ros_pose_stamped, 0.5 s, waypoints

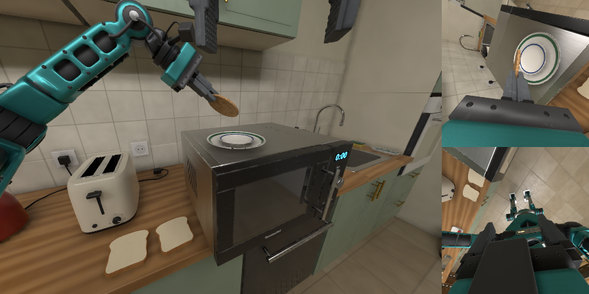R 279 50 489, 0 0 -100, 0 -100 0, 94. L 520 204 432, 56 -53 -64, -61 26 -75, 5. Camera 127 32 438, 88 32 -34, 34 -94 0
right_pose: {position: {x: 0.2793, y: 0.0495, z: 0.4887}, orientation: {x: -1.000, y: 0.001, z: -0.001, w: 0.000}}
right_gripper: {position: 0.0940}
left_pose: {position: {x: 0.5203, y: 0.2040, z: 0.4318}, orientation: {x: -0.449, y: 0.786, z: -0.407, w: 0.121}}
left_gripper: {position: 0.0046}

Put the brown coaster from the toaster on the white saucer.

right_pose: {position: {x: 0.2793, y: 0.0496, z: 0.4887}, orientation: {x: -1.000, y: 0.001, z: -0.001, w: 0.000}}
left_pose: {position: {x: 0.5290, y: 0.1688, z: 0.4038}, orientation: {x: -0.325, y: 0.827, z: -0.428, w: 0.165}}
left_gripper: {position: 0.0000}
